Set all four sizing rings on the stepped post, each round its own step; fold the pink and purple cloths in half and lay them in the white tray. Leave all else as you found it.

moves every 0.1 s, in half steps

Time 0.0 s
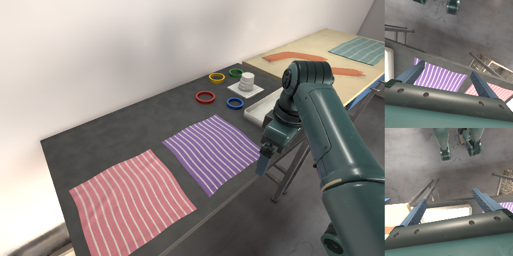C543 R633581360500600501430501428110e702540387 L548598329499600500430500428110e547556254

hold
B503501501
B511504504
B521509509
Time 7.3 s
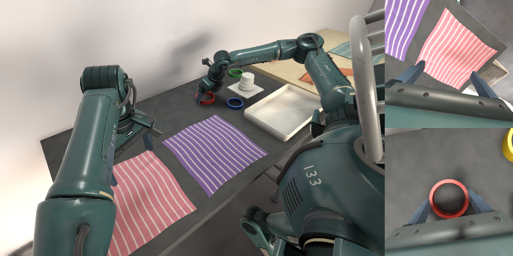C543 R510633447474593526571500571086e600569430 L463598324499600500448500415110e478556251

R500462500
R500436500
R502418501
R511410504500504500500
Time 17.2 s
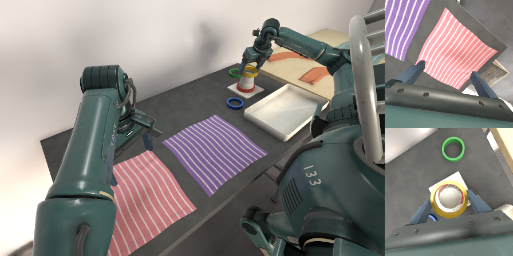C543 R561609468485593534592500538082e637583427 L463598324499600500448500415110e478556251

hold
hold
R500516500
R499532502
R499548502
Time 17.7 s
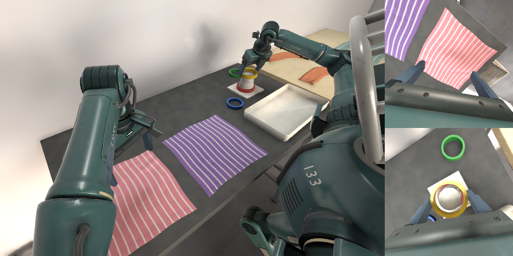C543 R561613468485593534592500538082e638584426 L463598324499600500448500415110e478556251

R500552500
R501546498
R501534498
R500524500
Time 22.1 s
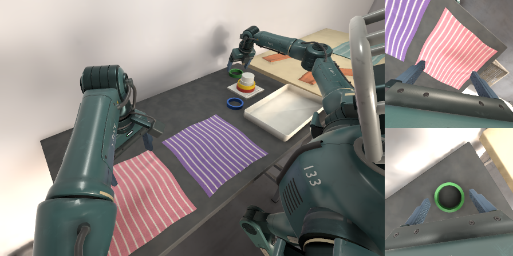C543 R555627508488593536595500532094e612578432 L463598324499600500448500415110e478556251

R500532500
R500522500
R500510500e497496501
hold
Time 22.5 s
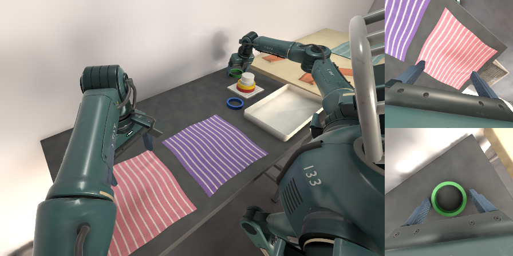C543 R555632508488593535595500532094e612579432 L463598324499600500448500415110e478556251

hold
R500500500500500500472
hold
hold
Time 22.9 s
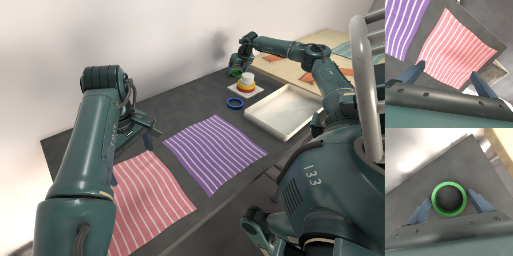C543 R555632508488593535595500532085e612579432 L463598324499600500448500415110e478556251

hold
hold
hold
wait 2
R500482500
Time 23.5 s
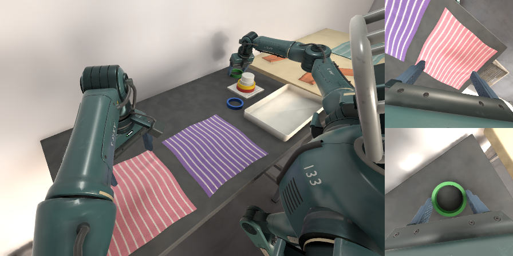C543 R555632508488593535595500532077e612579432 L463598324499600500448500415110e478556251

R500462500
R500438500
R500420500
R499408491
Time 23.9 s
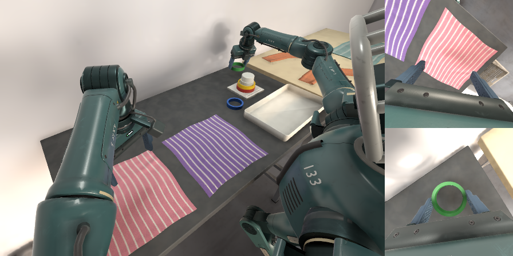C543 R555619508488593536595500532077e611575432 L463598324499600500448500415110e478556251

R502410479500498500500
R505434450
R511462423500496500500
R515482409
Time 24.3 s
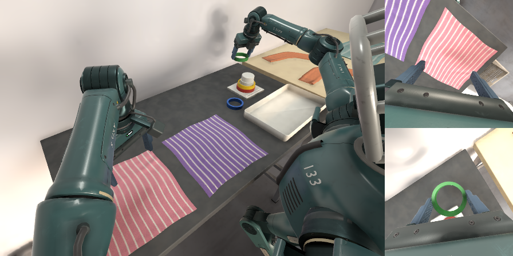C543 R556605498487592536594500534077e619572430 L463598324499600500448500415110e478556251

R513494402497496501500
R512502399498496499500
R513504402498496499500
R512510416498496499500
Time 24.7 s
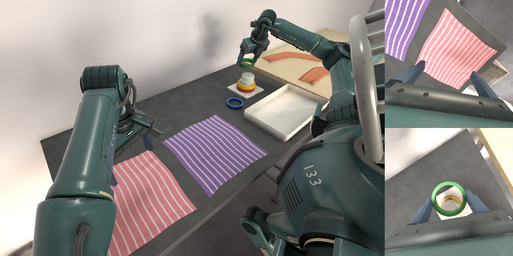C543 R559604479487592536593500536077e633578428 L463598324499600500448500415110e478556251

R508516436498496499500
R506524464
R501526487
R499518497
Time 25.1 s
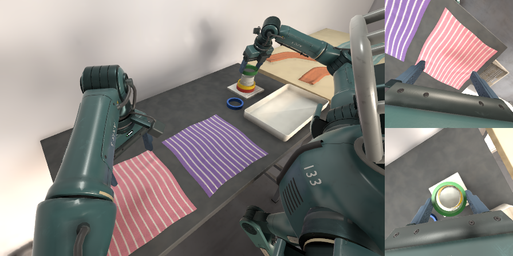C543 R561608468486593535592500538077e637582427 L463598324499600500448500415110e478556251

R500508500
hold
hold
hold
R500518500
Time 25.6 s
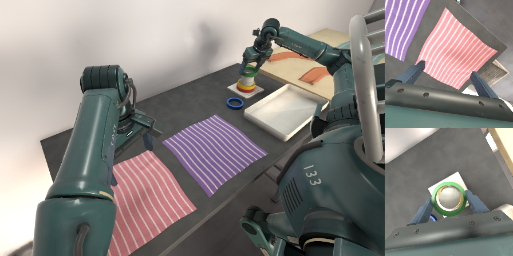C543 R561609468486593535592500538077e637583427 L463598324499600500448500415110e478556251

R500538500
R499544502
R500540500
R500534500
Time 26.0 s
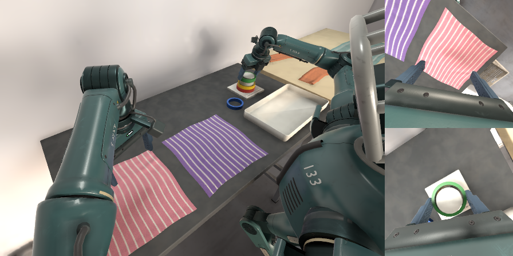C543 R561616468486593535592500538077e639585426 L463598324499600500448500415110e478556251

R500526500
R500520500
R499504502
hold
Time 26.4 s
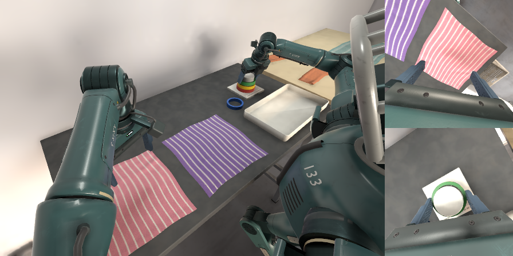C543 R561621468486592536592500538077e639586426 L463598324499600500448500415110e478556251

hold
R500500500500500500500
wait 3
R499500502500500500515
hold
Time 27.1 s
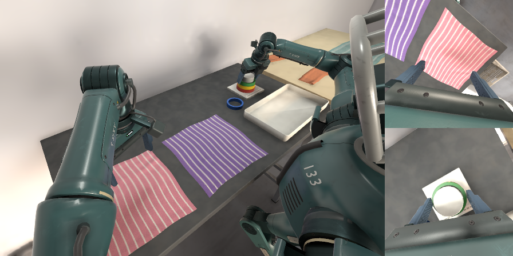C543 R561621468486592536592500538086e640586426 L463598324499600500448500415110e478556251

hold
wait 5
R498500499
hold
hold
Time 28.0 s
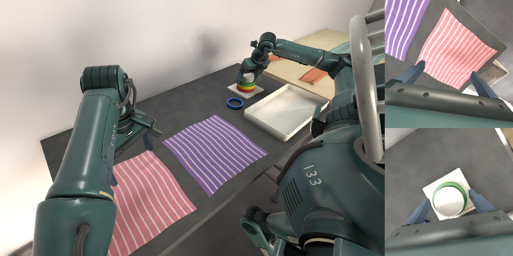C543 R561621468486592535592500538092e639586426 L463598324499600500448500415110e478556251

hold
R500482500
R499460497
R493440486498496499500
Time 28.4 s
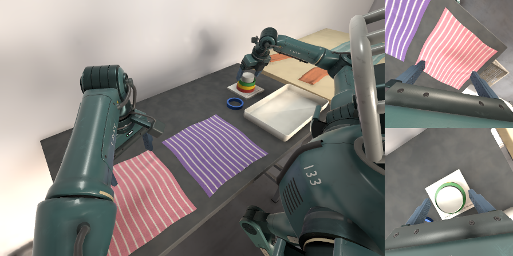C543 R560615467486592535592500538092e639585426 L463598324499600500448500415110e478556251

R482436469498490499518
R464458438500484500500
R450486414500478500500
R445500405500476500500
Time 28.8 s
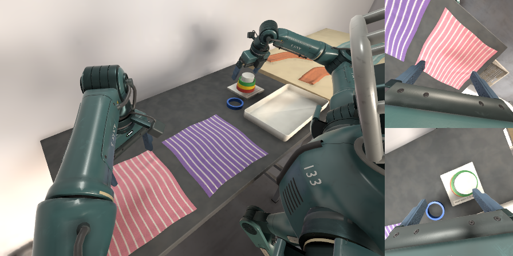C543 R552608452481593533586499551110e635581427 L463598324499600500448500415110e478556251

R446504408499476502500
R454516420499480502500e477478504
R464530438498484499500
R480546464498490499500
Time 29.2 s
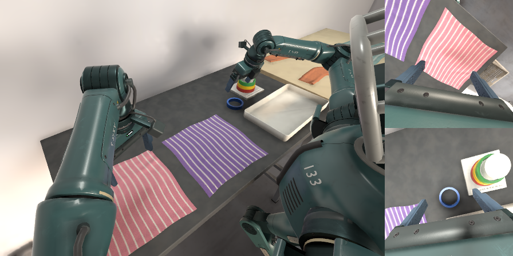C543 R544611437477593530579500561110e630577429 L463598324499600500448500415110e478556251

R493558486
R501552498
R500536500
R500518500
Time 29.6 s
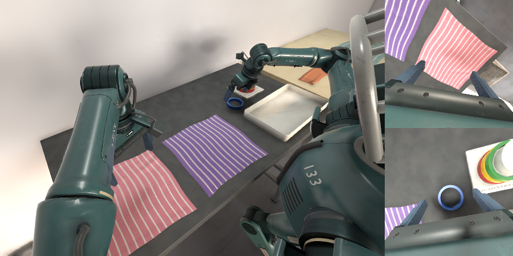C543 R543622435477593529578500562110e630580429 L463598324499600500448500415110e478556251

hold
hold
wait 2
R503512499500500500480
R505526498
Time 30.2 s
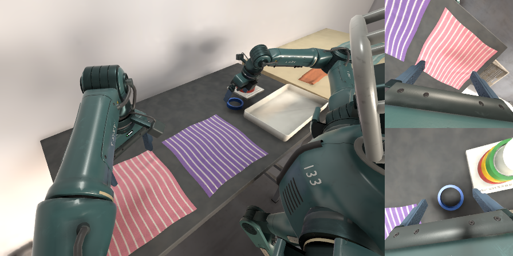C543 R543623435477593529578500562110e631581429 L463598324499600500448500415110e478556251

R505538498
R503540499
R500534500
R500524500
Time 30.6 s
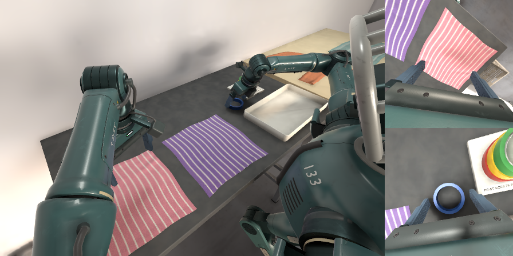C543 R544631435477593529578500562091e632583429 L463598324499600500448500415110e478556251

hold
hold
R500500500502500501472
hold
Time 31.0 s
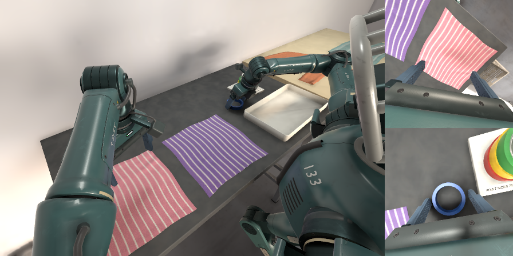C543 R544633435477593529578500563090e632583429 L463598324499600500448500415110e478556251

R500500500500500500500
hold
R500500500
hold
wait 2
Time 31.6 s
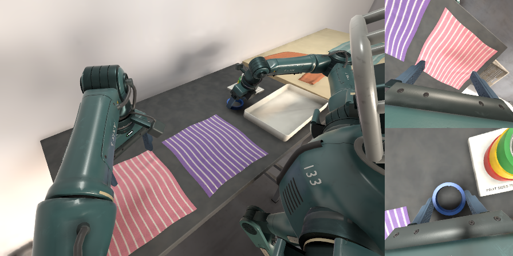C543 R544633435476593529578500563072e632583429 L463598324499600500448500415110e478556251

R500480500
R500454500
R500426500
R499408502
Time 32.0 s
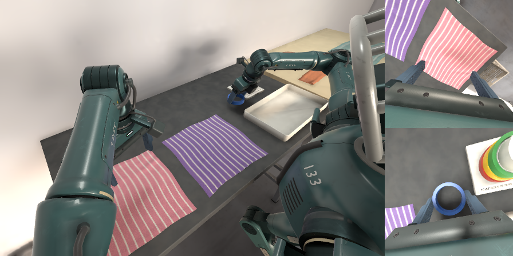C543 R544624435476593529578500563072e632582429 L463598324499600500448500415110e478556251

R504400510500502500500e494468498
R514406525498506499500
R529438557500514500500
R544478584500522500500
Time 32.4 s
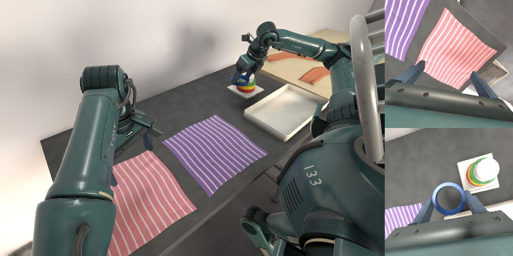C543 R547605441478593530581500558072e631577428 L463598324499600500448500415110e478556251

R553496599500526500500
R554500597501526498500
R549506588501522498500
R540514574503518499500
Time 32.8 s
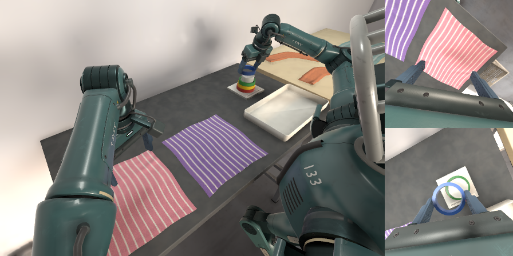C543 R558604462484593533590500543072e635581427 L463598324499600500448500415110e478556251

R522522541502512501500
R507526514
R500518500
hold
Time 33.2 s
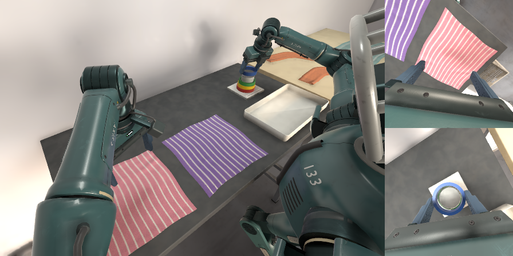C543 R561609468485593535593500538072e637583427 L463598324499600500448500415110e478556251

R500502500
hold
hold
hold
R500510500
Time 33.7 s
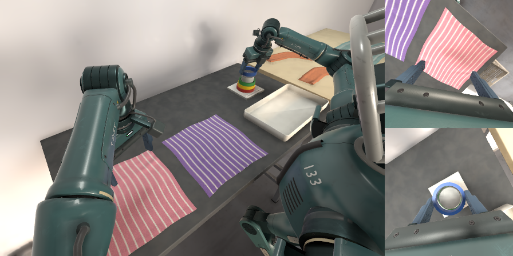C543 R561609468485593535593500538072e637583427 L463598324499600500448500415110e478556251

R499522497
R499528497
R500526500
R500526500
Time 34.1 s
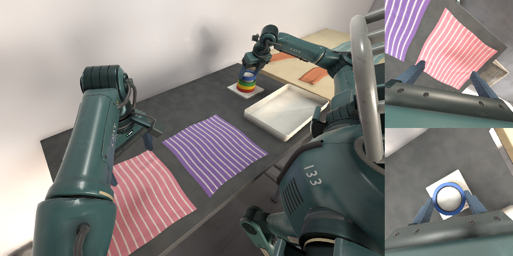C543 R561615467486593534593500538072e638585426 L463598324499600500448500415110e478556251

R500522500
R499514502
hold
hold
R500500500500500500500
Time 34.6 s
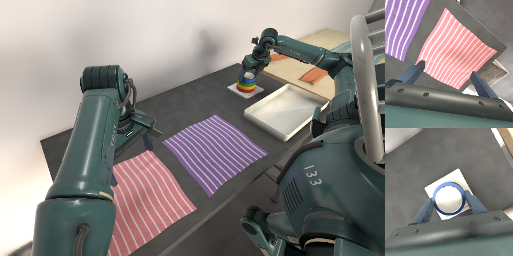C543 R561617467485593535593501538072e639586426 L463598324499600500448500415110e478556251

hold
hold
hold
R499500502500500500515
hold
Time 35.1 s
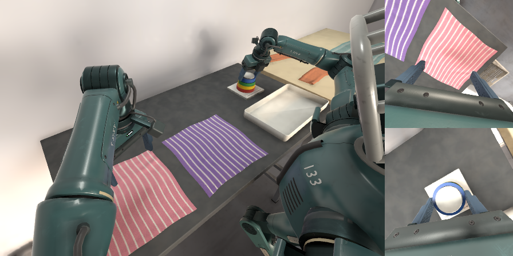C543 R561617467485593535593501538077e639586426 L463598324499600500448500415110e478556251

hold
hold
hold
hold
R500482500 L495502496500494500460
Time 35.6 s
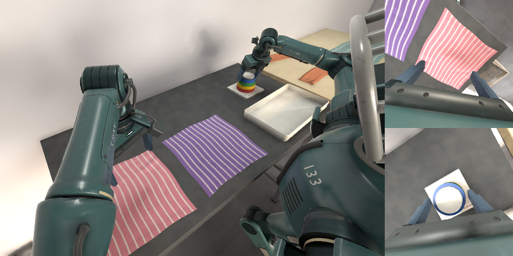C543 R561617467485593535593501538087e639586426 L463598324499600500448500415110e478556251

R497464497500498500460 L488506491500486500460
R484456476498490499460 L480510486500478500460
R467460453494482498461 L474514483500472500460
R453474434494474498500 L471516480500468500460
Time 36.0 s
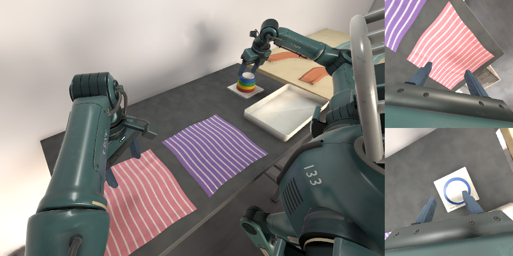C543 R556608460483593531589501547059e636583427 L458601321499600500464500407074e477557249

R445492422495468496500 L469516479500466500463
R441500414493464495500 L468516479500464500500
R441500414493464495500 L469516479500464500500
R443500415493466495500e463470507 L469516479498466499500
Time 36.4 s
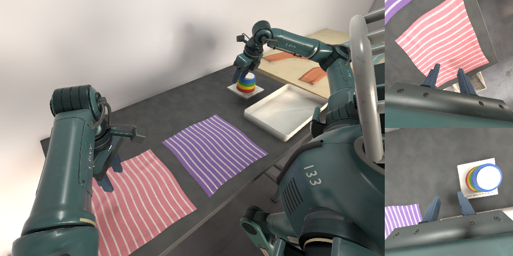C543 R544608442479595522573500568042e629579429 L451604317499600500490500400042e477559246

R443500415495466496500e457464505 L469516479498466499500
R441498414495464496500 L468514479500466500500
R443500415493464495500 L469514479500466500500
R443500417493466495500 L469516481500466500500e500502494
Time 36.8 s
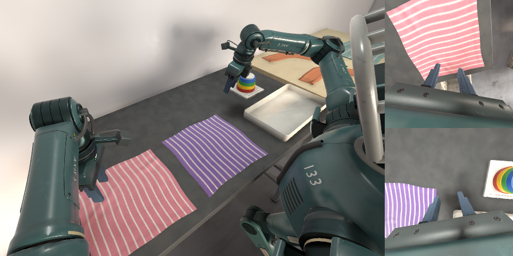C543 R532608423479597513553500585042e618571430 L444607312500600500517500401042e476561244

R444500418496466494500 L469516481500466500500e500502494
R445500416496466494500 L469514479500466500500e500504494
R445500416496466494500 L469516479500466500500
R444500418498466495500 L469514479500466500500
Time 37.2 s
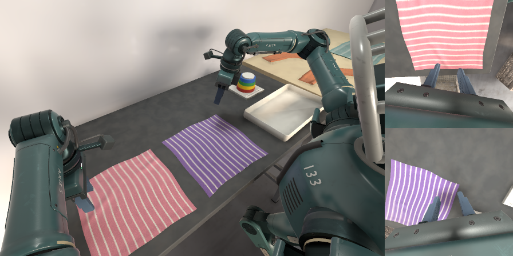C543 R520608404481598506529500596042e602565429 L437611308500600500541500409042e476562243

R444498418498464495500 L469514479500466500500
R445498416498464493500e417476476 L471516480500468500500
R445500416498466493500e416478469 L476518484500474500500
R444500418498466493500e415484464 L487522490499484502500
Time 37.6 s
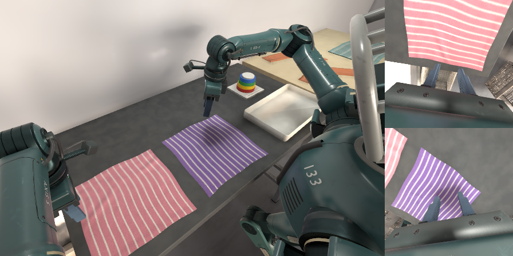C543 R508608386486599501503500600042e584561424 L432614304500600500560500420042e476564242

R444500418498466493500 L496524499
R444500418500466494500 L500516500500500500500
R446500418500466494500
R446500418502466494500
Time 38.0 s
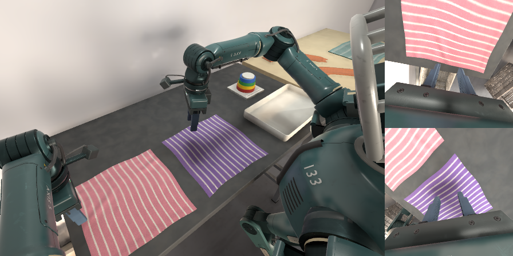C543 R496608367492600498477500597042e565559413 L431617304500600500561500421042e475565242

R446500418502464494500
R446500418502464494500
R446500420502466494500
R447500421502468494500
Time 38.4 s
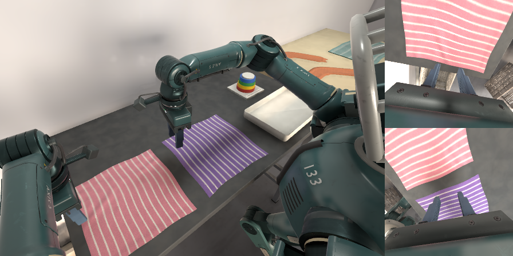C543 R484608349498600499452500588042e548560397 L431617304500600500561500421042e475565242

R451502427501468496500
R463522447503476499500
R478540470503486499500
R490542487
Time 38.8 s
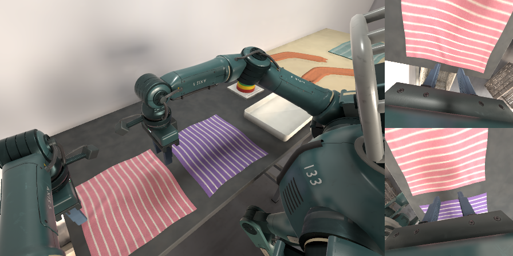C543 R478614339500600500439500579042e539564384 L431617304500600500561500421042e475565242

R497532497
R500516500
hold
hold
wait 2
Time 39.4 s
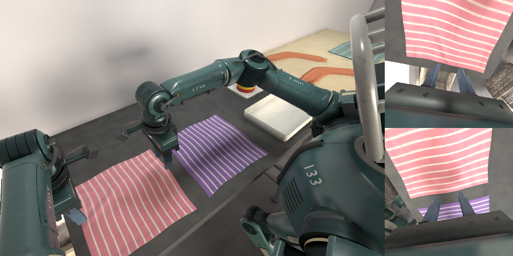C543 R477617339500600500439500579042e538566384 L431617304500600500561500421042e475565242

R503520497500502500500 L500520500500502500500
R504542495500504500500 L499542502500504500500
R505562493500504500500e496520505 L497560501500504500500
R505566493500506500500 L497566501500504500500
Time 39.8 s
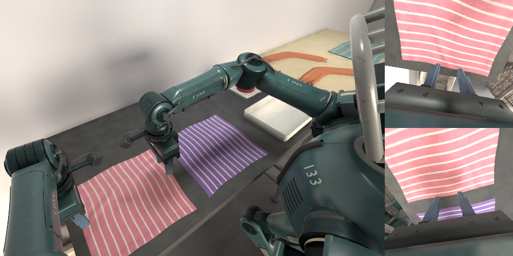C543 R478625338500600500441500581042e538569385 L431625304500600500559500419042e475568242

R504556495 L500556500500504500500
R501540498 L502540501
R500520500 L500518500
hold
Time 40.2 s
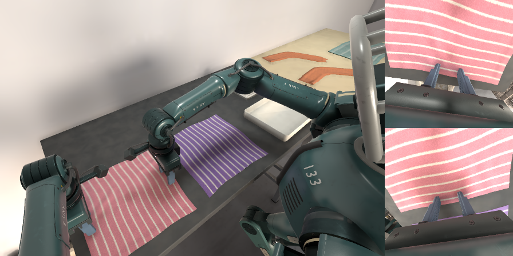C543 R479634337500600500442500582042e537573385 L431634304500600500558500418042e474572241

L500500500
hold
hold
R500502500 L500502500
R500504500 L500504500
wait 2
R500504500 L500506500
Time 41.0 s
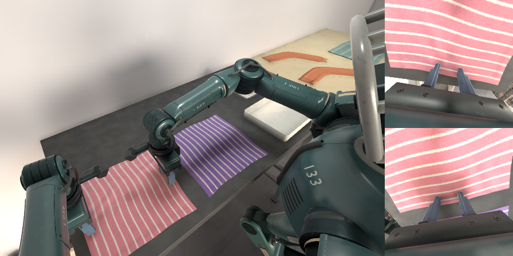C543 R479634338500600500442500582042e537573385 L431634304500600500558500418042e474572241

R500504500500500500490 L500506500500500500490
R500504500500500500490 L500506500500500500490
R500504500500500500490 L501506498498500499490
R500504500500500500490 L501506498498500499490
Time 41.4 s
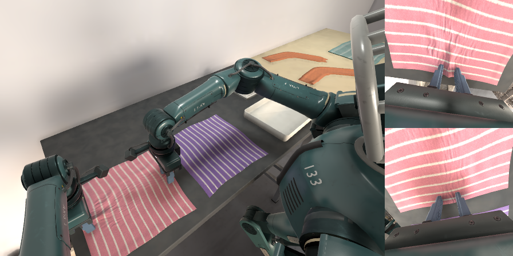C543 R479634337499600500442500582028e537573385 L431634304499600500558500418023e474572241

R500504500500500500490 L501506498499500497490
R500504500501500498490 L501506498501500498490
R500504500501500498490
R500504500500500500497 L501506498498500499497
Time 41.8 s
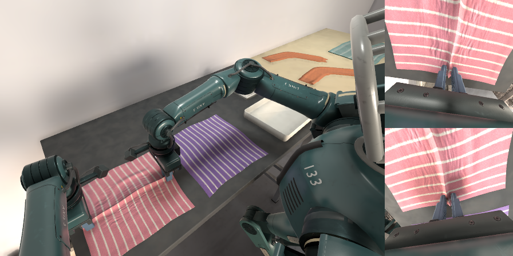C543 R479634337500600500442500582011e537573385 L431634304500600501558501418011e474572241

hold
hold
R497504501500500500494 L500506500501500498494
R499502502500500500494 L500504500501500498494
